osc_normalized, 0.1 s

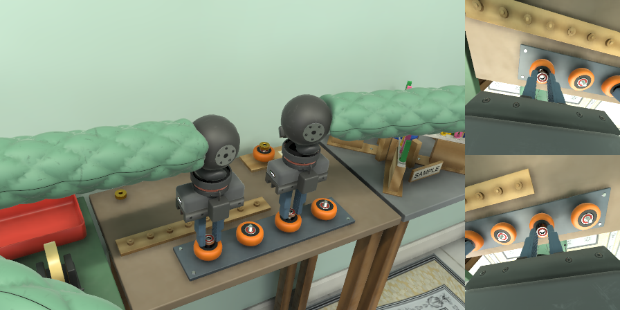R 595 155 57, 0 0 -100, 38 -93 0, 21. L 528 323 54, 0 0 -100, 37 -93 0, 21. Camera -78 365 667, 81 -10 -57, -9 -99 6

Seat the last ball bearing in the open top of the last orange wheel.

[0.001, 0.001, -0.005, -0.004, 0.005, 0.001, 0.35, 0.001, 0.001, -0.005, -0.005, 0.004, 0.000, 0.35]
